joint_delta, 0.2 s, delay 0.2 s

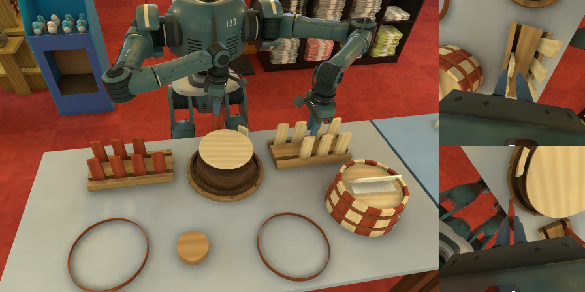R joints 87 17 -82 123 -88 97 33, 289 -11 165, -1 -1 -100, 95 -30 -1, 10. L joints 100 61 -99 109 -85 88 -43, 432 282 158, 0 -1 -100, -100 1 0, 19. Torso joints 392. Base. Camera 1133 -154 830, -70 13 -70, 17 99 1

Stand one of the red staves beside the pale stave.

R502420490381479490495490 L500499500500498500499500 B500500500
